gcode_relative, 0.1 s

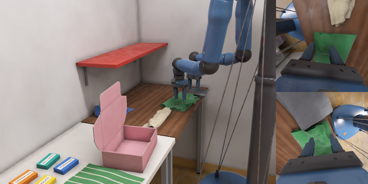R 362 -243 82, 0 2 -100, -98 20 0, 52. L 377 -30 79, -6 0 -100, 98 -21 -5, 52. Base. Camera -228 1458 642, 50 -81 -31, -86 -51 -5

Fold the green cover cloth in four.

T1 G91 G1 X0.2 Y3.7 Z3.1 A0.2 B-0.8 C-3.9 S55.8
T2 G91 G1 X5.1 Y-3.6 Z3.8 A-0.2 B0.1 C-3.9 S51.6
